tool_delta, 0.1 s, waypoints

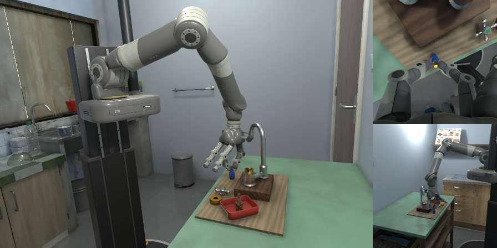R 175 399 979, -9 99 -6, -83 -11 -55, 14, tips 0 -21 176, 30 124 157, 0 17 178, -30 125 157. Base. Camera 473, -1 20 98, 100 8 0

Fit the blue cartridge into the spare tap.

R500500500500500500495t500503500m500496499r500500500 B500500500
